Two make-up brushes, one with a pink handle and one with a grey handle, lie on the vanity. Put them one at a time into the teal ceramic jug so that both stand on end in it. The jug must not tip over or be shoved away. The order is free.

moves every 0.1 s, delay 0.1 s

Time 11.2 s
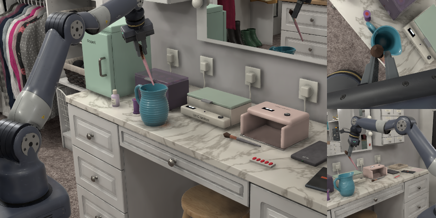C520 R478616731508592539595481525015e426574639

R512493517512511509500
R512495517512511509500
R513498517512511509500
R513500516511511509500
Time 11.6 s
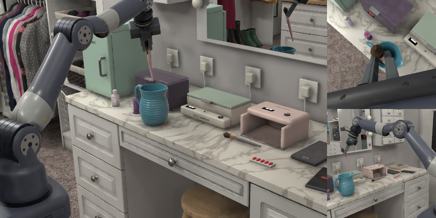C520 R483614739503584554600493506015e431579641

R510501513509509507500
R506501508506505504500
R503500503503502501500
R501500500501501500500
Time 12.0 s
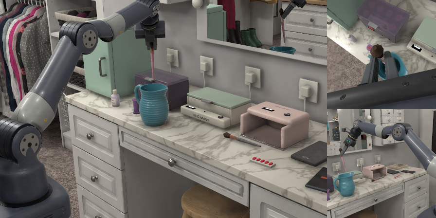C520 R486615744502579561600500497015e434582642

hold
hold
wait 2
R499508498
R499518498
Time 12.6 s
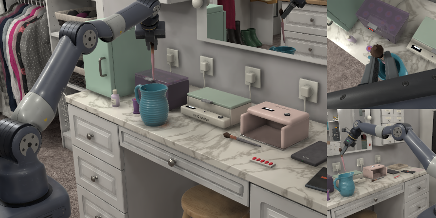C520 R486616744502579561600500497015e433581642

R499530499
R499541498
R498547498
R499548498
